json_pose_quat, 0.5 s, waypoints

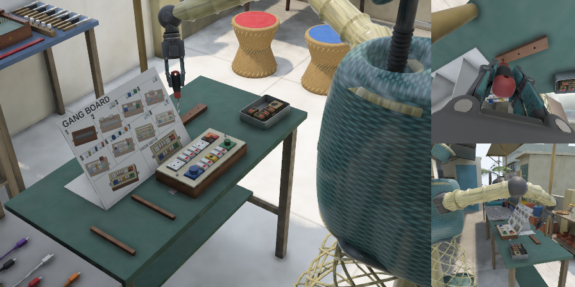R 841 -285 948, -26 34 -90, -80 -60 0, 30. Base. Camera -111 1146 1905, 39 -71 -59, -88 -47 -2
{"arm": {"position": [0.841, -0.285, 0.948], "rotation": [0.098, -0.872, 0.437, 0.197], "gripper": 0.030}, "base": [0.000, 0.000, 0.000]}

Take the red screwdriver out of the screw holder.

{"arm": {"position": [0.846, -0.294, 0.973], "rotation": [0.098, -0.874, 0.433, 0.197], "gripper": 0.000}}
